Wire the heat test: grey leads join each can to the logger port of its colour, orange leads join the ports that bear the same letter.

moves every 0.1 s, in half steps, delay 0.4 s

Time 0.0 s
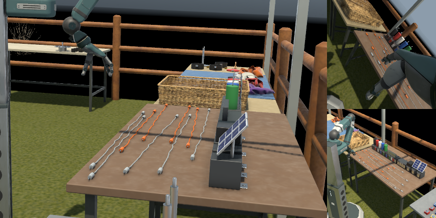C512 R430573775500600501596500527096t515488623i521606624m504606625e444443775

hold
Rm500498500
Ri498500500m500481499
Ri496500500m500456485
Ri495500500m501446462
Rm502461457
Ri498500500m502484470
Rm501496488
Rm500499494
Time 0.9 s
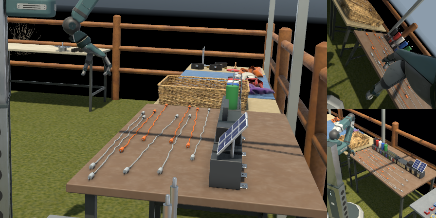C512 R430573775500600501596500527085t515488623i518605624m504571616e444443775

Rm500500495
Rm500500497 B500500498
B502500493
B504500486
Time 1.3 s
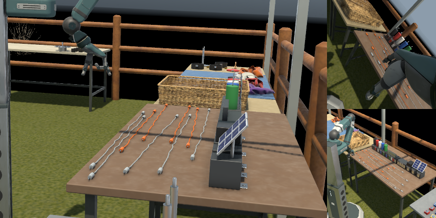C512 R430573775500600501596500527072t515488623i516605624m506544578e444443775

B505500479
B506500473
B508500467
B510500461
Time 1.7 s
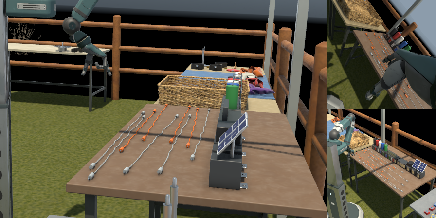C512 R431573774500600501597500526072t515488623i515606624m506544575e444443774

R501500499 B511500454
B513499449
B514499443
B515499440
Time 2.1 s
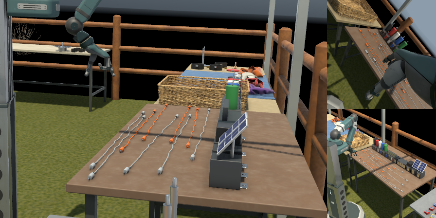C512 R436573767500600501598500517072t515488623i515606624m506544575e449443767

B516499435
B517499431
B518499427
B519499424
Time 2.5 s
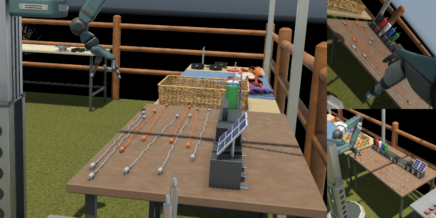C512 R444573754500600500600500501072t515488623i515606624m506544575e456443753

R500500497 B520498421
B520498419
B520498418
B521498418
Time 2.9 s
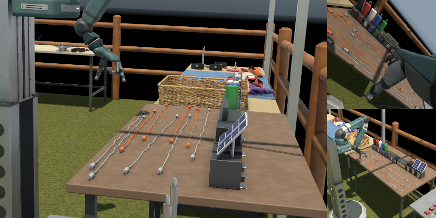C512 R450573736500600500598500480072t515488623i515606624m506544575e462443732

B521498417
B521498417
B520498417
B520498418
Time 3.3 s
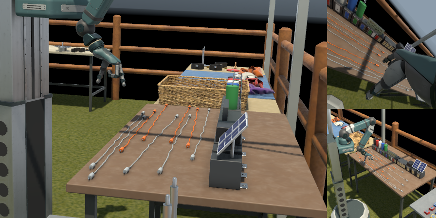C512 R453573712500600500590500456072t515488623i515606624m506544575e463443706

B520498421
B519498423
R500500500 B518498426
B518498429
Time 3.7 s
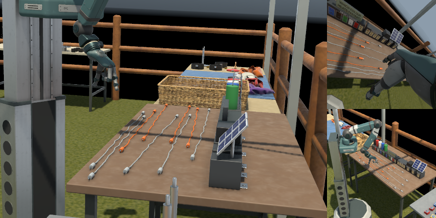C512 R450573689500600500576500435072t515488623i515606624m506544575e458443680

B517498432
B516499436
B515499441
B513499446
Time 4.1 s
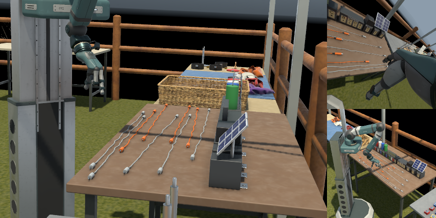C512 R442573669500600500558500419072t515488623i515606624m506544575e448443658

B512499450
B511499456
R500500500 B509499461
B507499468
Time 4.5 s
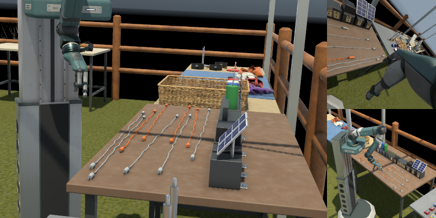C512 R432573654500600500542500409072t515488623i515606624m506544575e435443642

B506499474
B505499481
B503499488
R501500501 B501499494
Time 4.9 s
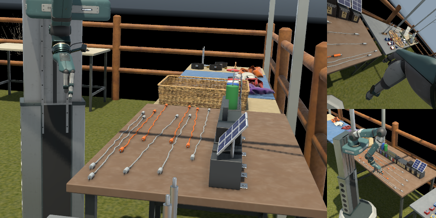C512 R424574645500600500530500404072t515488623i515606624m506544575e425443632

B505499498
B517499499
B531499501
B543500506
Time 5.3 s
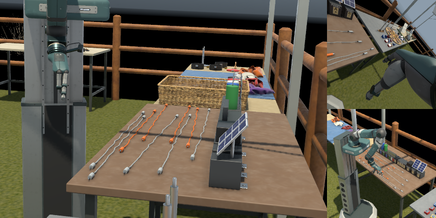C512 R420574642501600500525500403072t515488623i515606624m506544575e420443629

B552500507
B558500506
B560501506
B559501506
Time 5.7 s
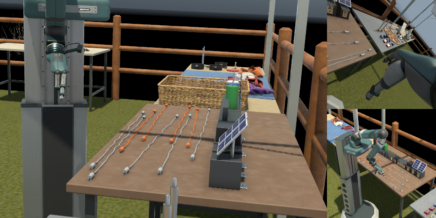C512 R421573633501600500523500403072t515488623i515606624m506544575e420443621

B555501504
B548501502
B537501502
B524501502
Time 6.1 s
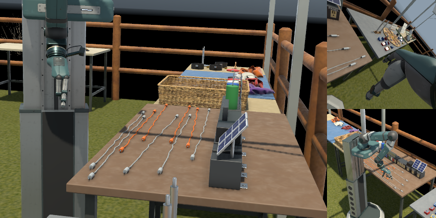C512 R428573608501600500524500403072t515488623i515606624m506544575e426443598

B510501501
R499498504
hold
hold
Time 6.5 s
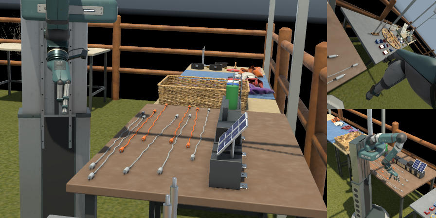C512 R433574589501600500525500403072t515488623i515606624m506544575e432443577

hold
hold
hold
hold
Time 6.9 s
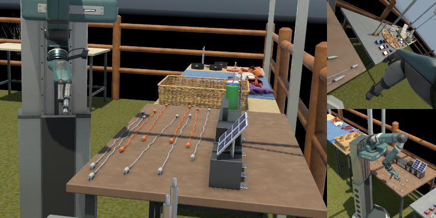C512 R433573589501600500525500403072t515488623i515606624m506544575e433443575

hold
hold
R500504500 B500500500
R500514500e500514500
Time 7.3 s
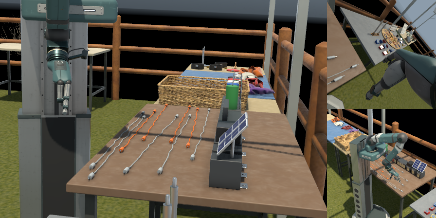C512 R433573589501600500525500403072t515488623i515606624m506544575e433443575

R500530500e500530500
R500544500e500544500
R500552500e500554497
R500548500e500550497
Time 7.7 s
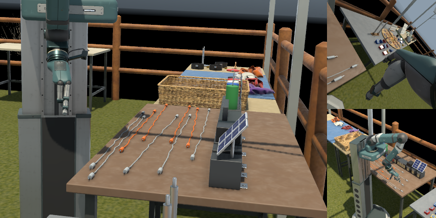C512 R433574589501600500525500403072t515488623i515606624m506544575e433443575

R500540500e500540500
R500538500e500538500
R500536500e500536500
R500536500e500536500
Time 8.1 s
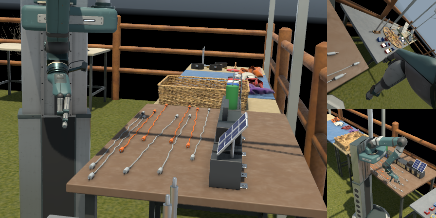C512 R433584589501600500525500403072t515488623i515606624m506544575e433453575

R500528500e499526504
R500514500
hold
hold
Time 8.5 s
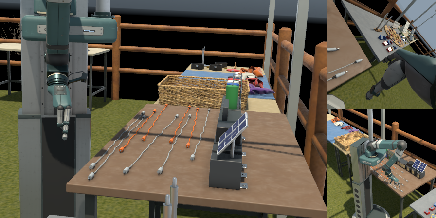C512 R433593589501600500525500403072t515488623i515606624m506544575e433461574

hold
hold
R514494491500496500500t500504501i500496501
R532488480500490500500t500512501i500489501
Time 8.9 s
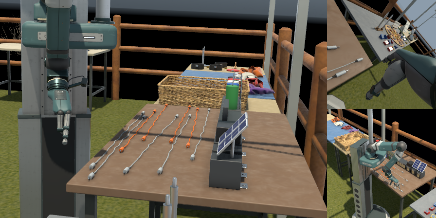C512 R433595589501600500525500403072t515488623i515606624m506544575e433465575

R553484481500482500500t500512501i500487501
R572484488499474501500t500511499i500487495
R591494508499464501500t500510493i500487487
R606504530499458501500t500512486i500488484
R617510538500456500500t501511484i501490488
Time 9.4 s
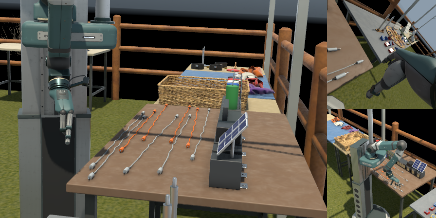C512 R436594587501600500528500404064t515493624i516600625m506544575e435462577

R623510538499456501500t501511489i501490495
R623510547499456501500t501512495i501491499
R619508557499456501500i501495500
R614508565499458501500t501509499i501495500
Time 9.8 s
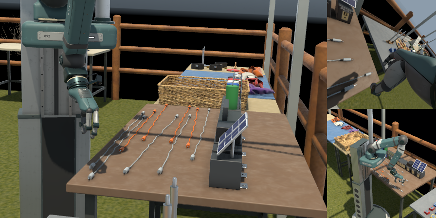C512 R455593588499600499551500414037t516510618i516580613m506544575e452457586

R610508575500458500500t499498499i500497499m500500499
R604508585499460499500t500504497i501490495m500500497
R598508591499462499500t501500500i500498500m500499500
R590508597500462500500t501502501m500500501
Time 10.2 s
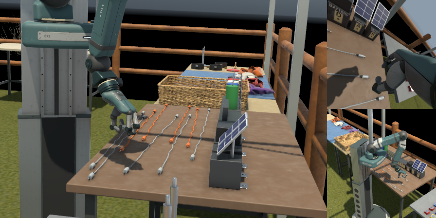C512 R480595597498600498577500436018t517523607i517569608m506544575e470456601

R580508602500464500500t500501500i500500501
R566506594499470499500t501510497i502490496m500500498
R551504580501476499500t500501500i500501500m500500501
R532504557501484499500m500500501
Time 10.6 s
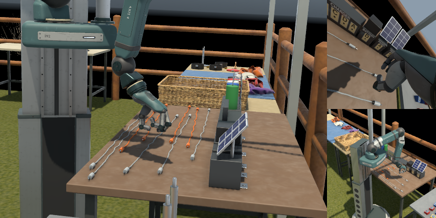C512 R502597614498600496592500462011t517527605i518562605m506543573e483456620

R517502535501490499500
R509502519
R505500510500498500500
R502500504
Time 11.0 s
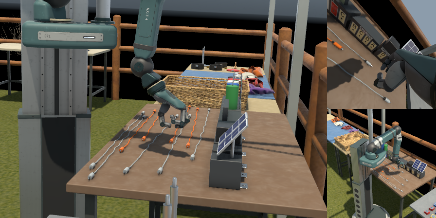C512 R516598633499600495599500484004t518533605i519559605m506543573e489457636

hold
hold
R511516497
R522534494
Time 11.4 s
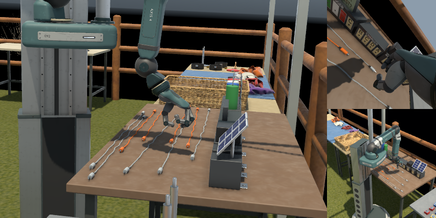C512 R519599638499600495599500489010t517529606i518565607m506543574e490458640

R532550489
R539560484
R543562483497498500500
R542560484
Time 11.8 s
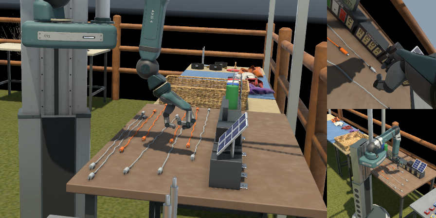C512 R521601638499600495599500489011t518529606i518565607m506543574e491459640

R529544489
R517526494
R508512497
R503506497
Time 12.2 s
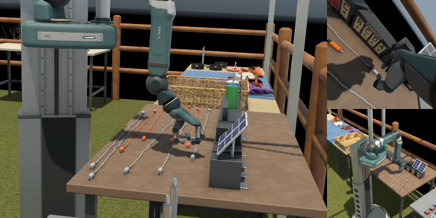C512 R529614635499600494599501490011t518529606i518565607m506543574e494471639

R501502499
hold
R500500500
hold
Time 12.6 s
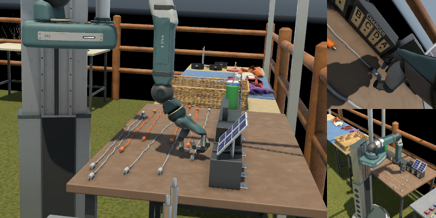C512 R533619634499600494599500490011t518529606i518565607m506543574e495479638

hold
R500502503
R500506506501500499500
R499508507
R499508507503502500500
R499508507
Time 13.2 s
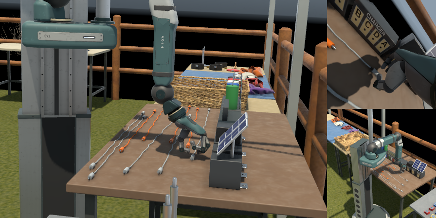C512 R533620633499600494599500489011t517529606i518565607m506543574e495479638

R499510507500498500500
R500510508
R502508507
R500508506
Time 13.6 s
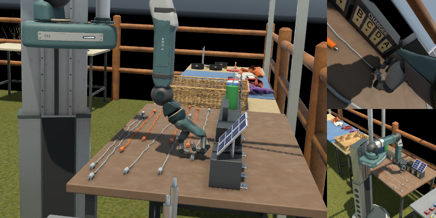C512 R533621635499600495599500489011t517529606i518565607m506543574e495481639

R499510504
R500512503
R501508501500500500500
R499504501
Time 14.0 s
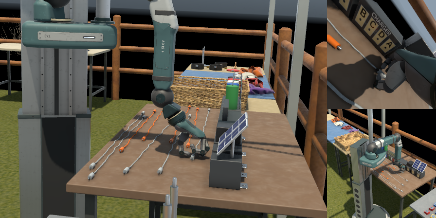C512 R533624636499600495599500490011t518529606i518565607m506543574e496483640

R500500500i499501501
hold
Ri499501502
hold
hold
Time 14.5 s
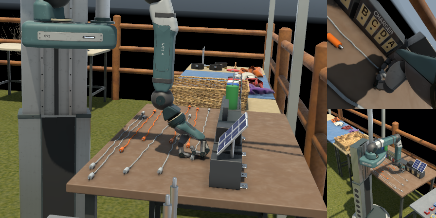C512 R533625637500600495599500490010t517529606i518564607m506543574e496485640

hold
R499504499t500505500i500495500
hold
R497506500
Rt500502500i500496500
Rt500502500i500496501
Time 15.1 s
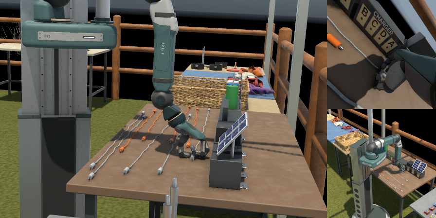C512 R534625637500600495599500490010t517529606i518564608m506543574e496485640

Rt500498500i500498501
Rt501506497i501493497m500500499
Rt502516491i503486491m500500497
R497500500t503522486i504481487m500500497
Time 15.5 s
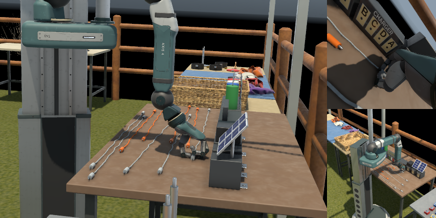C512 R534625637500600495599499490003t517534606i518560607m506543574e496485640

R497490500t503520487i504482488m500500497
R499474499t503520488i504480487m500500497
R499458501499498501500t503519489m500500497
R498442511496490507500t503519489m500500497
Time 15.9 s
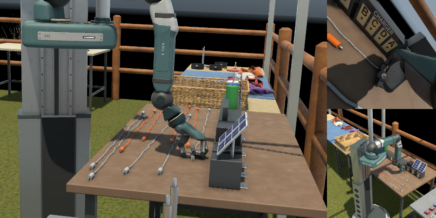C512 R534625637500600495599500490000t518536605i519557606m506543572e496485640

R495430523492478514500m500500497
R493422534488468522500
R493424543485458527500m500500497
R492432547486454530500
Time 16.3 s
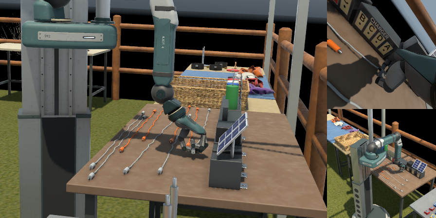C512 R533619637499600494600501491000t517537604i519558607m506543568e495480640

R490438548486452530500
R490442548487452529500m500501498
R493448551488452530500
R495456555490450529500
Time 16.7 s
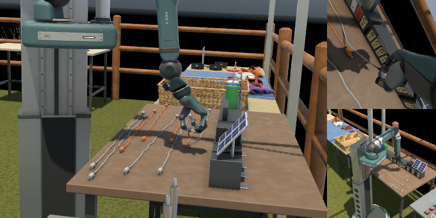C512 R531602644485597482597518517000t517537604i519558607m506544565e492462646

R498462561491450527500
R502472565492450526500
R503480571492448526500
R504490575494448524500
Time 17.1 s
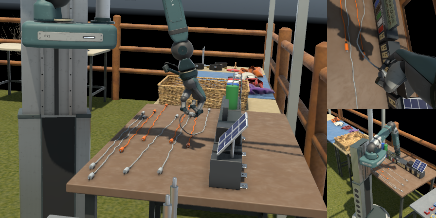C512 R529590654475590465579540547000t517537604i519558607m506544563e488450654

R508498579494450521500
R513512589495454517500
R518530596496460513500
R523560587499472507500
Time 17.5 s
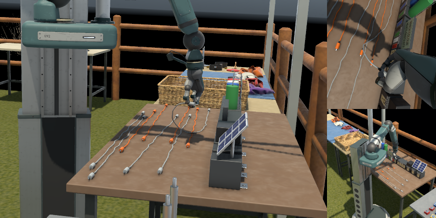C512 R529584668475583450547556569000t517537604i519558607m506545563e486448664

R528586573500484503500
R533604555500490500500
R535608541501494499500
R542592525
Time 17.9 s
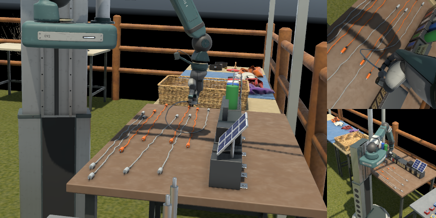C512 R532589687483578440515562577000t517537604i519558607m506545563e488458677

R549568512t504519489i505479485
R542538501501504496500
R530516498
R518506495
